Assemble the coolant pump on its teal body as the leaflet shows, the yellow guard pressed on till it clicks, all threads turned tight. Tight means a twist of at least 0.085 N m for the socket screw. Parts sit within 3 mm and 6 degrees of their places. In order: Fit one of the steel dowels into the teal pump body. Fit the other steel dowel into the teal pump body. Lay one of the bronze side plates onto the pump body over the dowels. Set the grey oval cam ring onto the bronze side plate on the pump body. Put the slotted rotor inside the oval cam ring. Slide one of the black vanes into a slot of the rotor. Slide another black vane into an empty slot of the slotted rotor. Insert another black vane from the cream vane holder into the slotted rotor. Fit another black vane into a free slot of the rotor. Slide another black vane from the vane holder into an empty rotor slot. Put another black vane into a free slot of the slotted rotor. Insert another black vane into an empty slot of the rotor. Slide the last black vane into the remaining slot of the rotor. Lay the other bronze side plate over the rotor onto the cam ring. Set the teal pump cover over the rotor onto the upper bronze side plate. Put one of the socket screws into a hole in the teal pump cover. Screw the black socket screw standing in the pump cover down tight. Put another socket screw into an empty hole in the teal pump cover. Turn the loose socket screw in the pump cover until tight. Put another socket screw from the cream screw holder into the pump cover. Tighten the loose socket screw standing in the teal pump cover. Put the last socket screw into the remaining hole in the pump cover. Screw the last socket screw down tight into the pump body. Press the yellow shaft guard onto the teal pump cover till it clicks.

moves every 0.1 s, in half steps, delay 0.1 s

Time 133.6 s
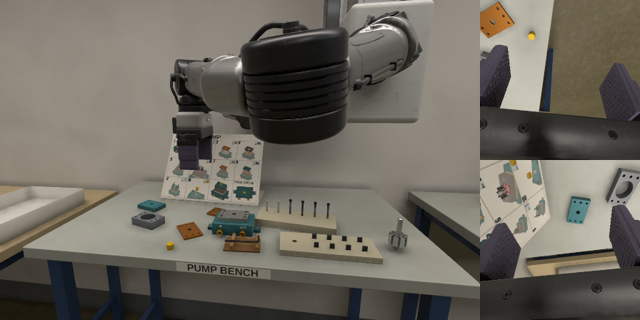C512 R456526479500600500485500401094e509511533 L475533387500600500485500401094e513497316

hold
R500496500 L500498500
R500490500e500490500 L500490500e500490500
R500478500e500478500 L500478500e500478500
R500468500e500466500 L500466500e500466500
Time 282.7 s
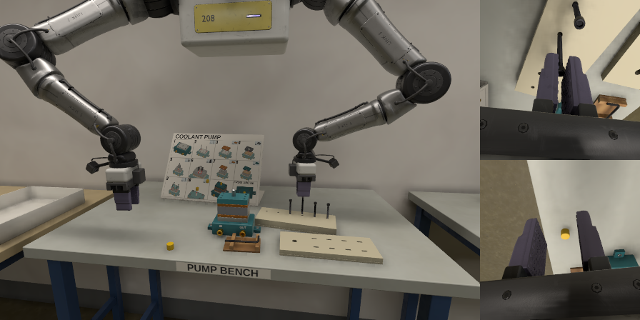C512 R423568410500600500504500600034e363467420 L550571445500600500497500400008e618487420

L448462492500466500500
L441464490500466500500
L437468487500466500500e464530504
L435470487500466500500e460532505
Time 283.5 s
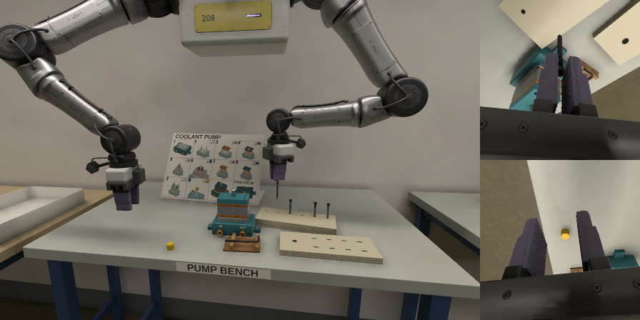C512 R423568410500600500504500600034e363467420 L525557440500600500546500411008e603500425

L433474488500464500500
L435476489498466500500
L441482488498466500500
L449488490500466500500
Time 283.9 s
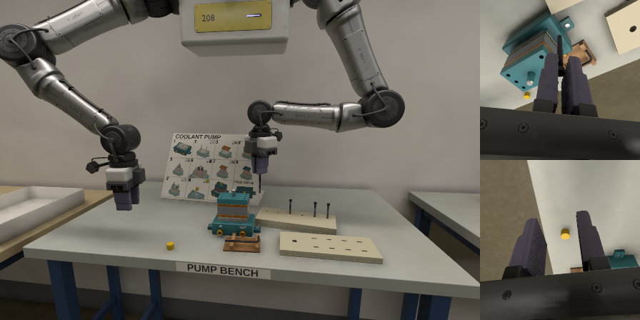C512 R423568409500600500504500600034e363467420 L511551438500600500567500426008e591507430

L461498493500466500500
L472504495500468502500
L486506497500480502500
hold
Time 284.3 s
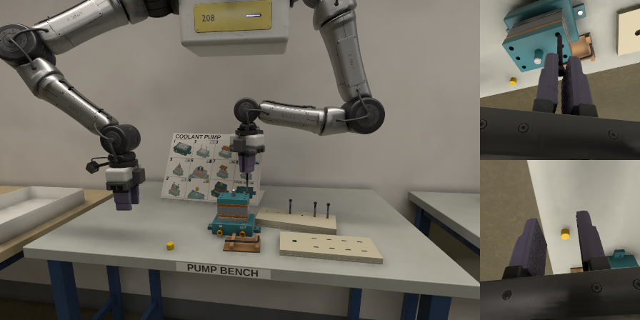C512 R423568410500600500504500600034e363467420 L503551436500600500583500444008e585509435

R500500498
hold
hold
L502502500500500498500
L502506500
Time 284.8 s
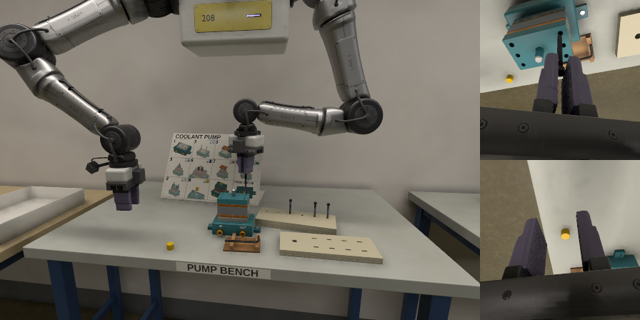C512 R423568409500600500504500600034e363467420 L503551436500600500584500445008e585509435

L500512502500500498500
L500514502
L500520500e499500494
L500524500
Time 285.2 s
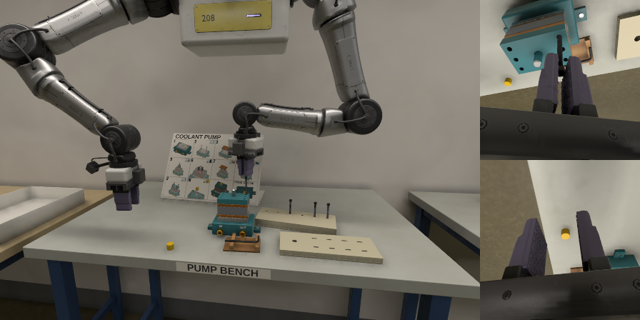C512 R423568409500600500504500600034e363467420 L503554437501600500584499445008e584509434

L500524500
L500522502
L500524500
L499526498
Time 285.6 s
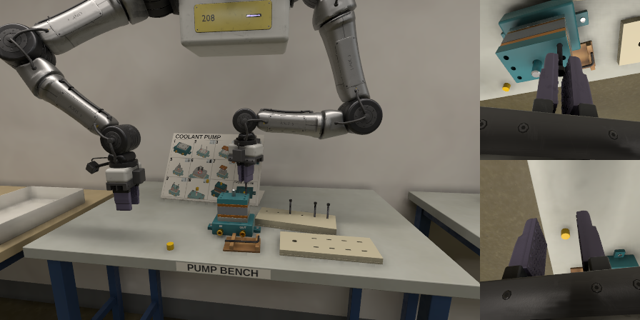C512 R423568409500600500504500600034e363467420 L503559437501600500584499445008e584510434

L499528498
L500528498
L502524500
L502520500
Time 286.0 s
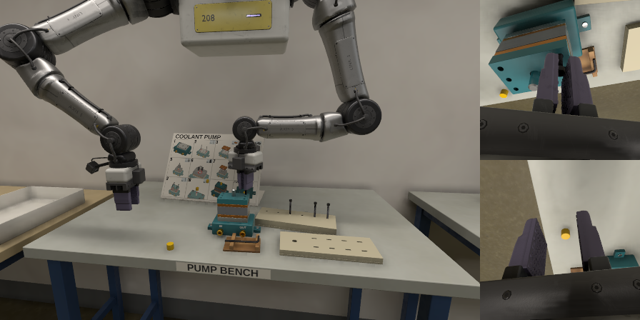C512 R423568409500600500504500600034e363467420 L503565436501600500584499445008e584510435

L500512500
L500508500
L500504502
hold
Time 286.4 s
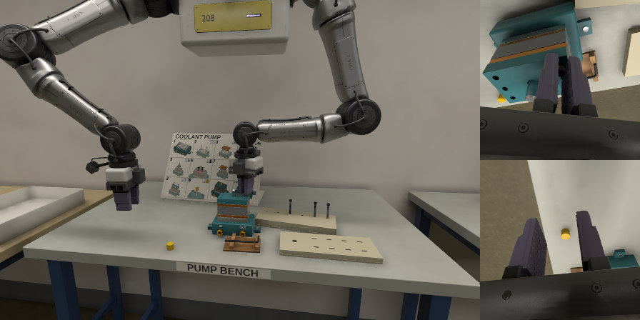C512 R423568409500600500504500600034e363467420 L503568436501600500584499445008e584510435

hold
L500502502500546500500e498498458
L500502502500592500500
L500502502502610500500
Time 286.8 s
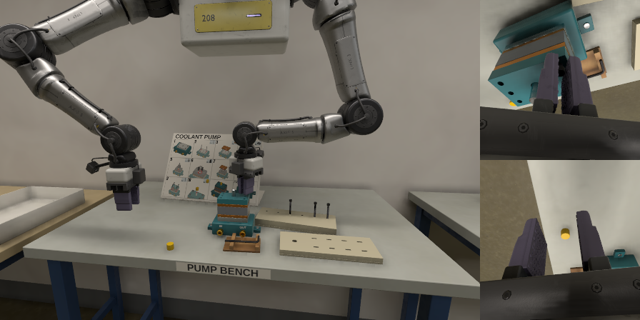C512 R423568409500600500504500600034e363467420 L503568436501600500562499421008e583509427

L500502502502612500500
L500502502502614500500e476488412
L500502500502614500500
L500502500502612499500
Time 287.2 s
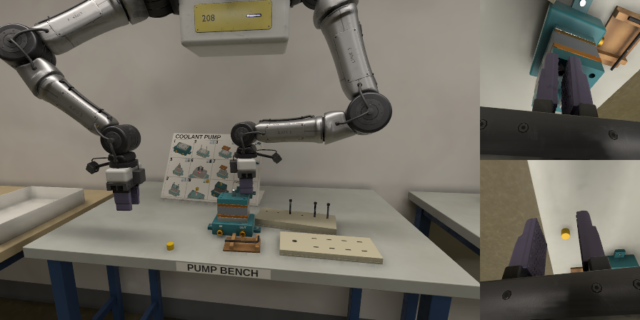C512 R423568409500600500504500600034e363467420 L503568436500600500483500401008e579507409

L500502500500604498510
L500502500500566500504
L500502500500526500500e487492476
hold
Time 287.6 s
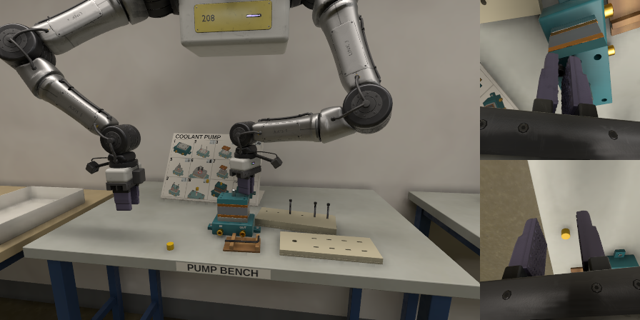C512 R423568409500600500504500600034e363467420 L503568436501600500438501422008e573504399

hold
hold
hold
hold
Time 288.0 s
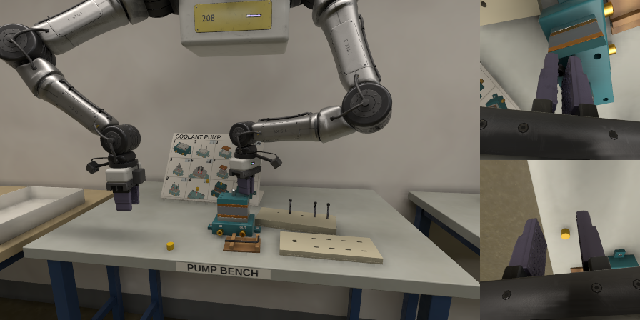C512 R423568409500600500504500600034e363467420 L503568436501600500438501422012e573504399

L502500500
L510502494500500502500
L517502488
L518502492
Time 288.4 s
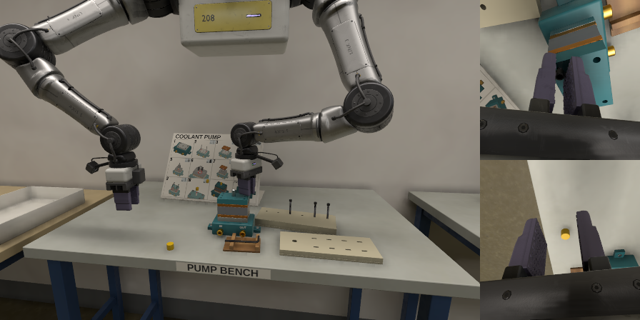C512 R423568409500600500504500600034e363467420 L505568435500600500438500422012e575503398

L511500505
L488500524
L468500538
L464500529
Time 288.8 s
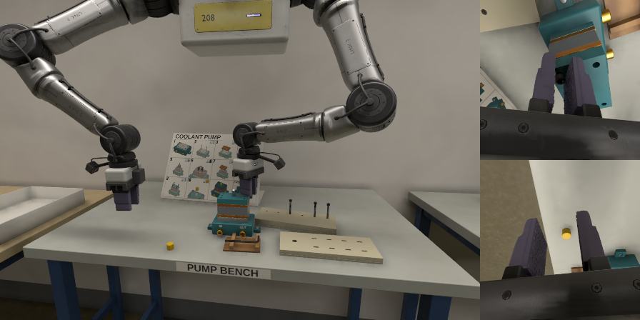C512 R423568409500600500504500600034e363467420 L503568437500600499438499421013e573505400

L478500505
L510500474502500500500
L534500459
L535500473
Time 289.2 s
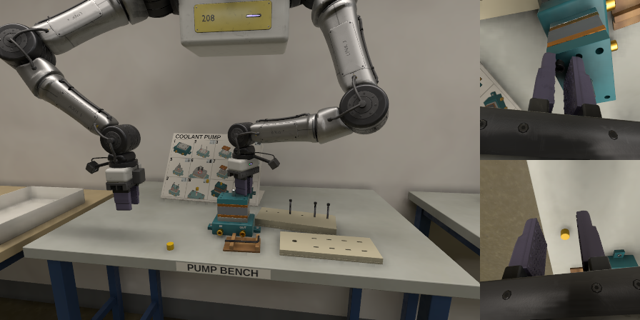C512 R423568410500600500504500600034e363467420 L504568435500600501438501422013e575503399

L518500502
L489500530
L466500541
L464500529
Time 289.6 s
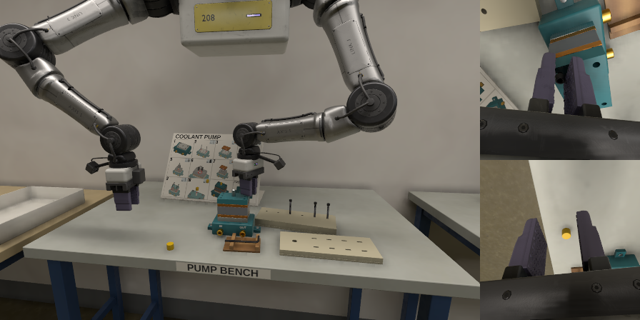C512 R423568409500600500504500600034e363467420 L503568437500600499438499421013e573505401

L479500503
L510500474e509488478
L534500459
L538500472
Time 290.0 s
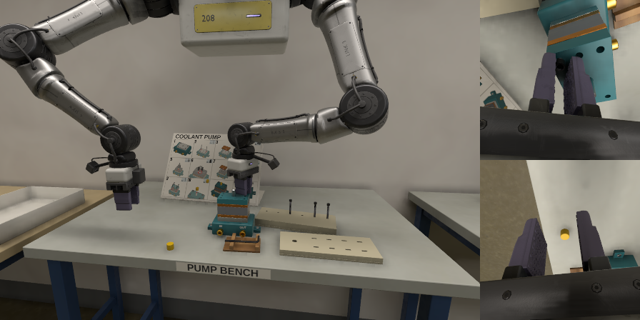C512 R423568410500600500504500600034e363467420 L504568435500600501438500422013e574503398

L523500499
L489500530
L466500541
L464500529
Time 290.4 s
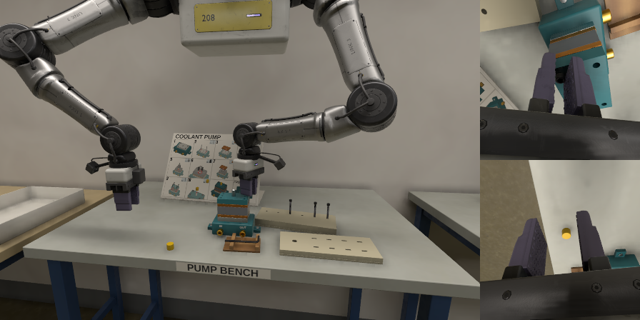C512 R423568409500600500504500600034e363467420 L503568437500600499438499421013e573505401

L479500503
L510500474
L534500459
L538500472
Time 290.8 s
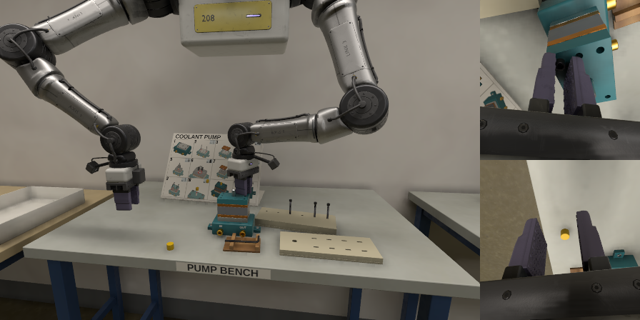C512 R423568410500600500504500600034e363467420 L504569435500600501438501422013e575504399

L521500499
L489500530
L466500541
L464500529
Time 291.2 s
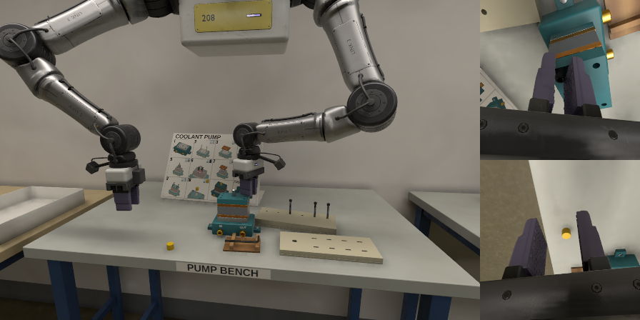C512 R423568409500600500504500600034e363467420 L503569437500600499438499421013e574505401

L479500503
L511500472e508488477
L534498459
L537500474
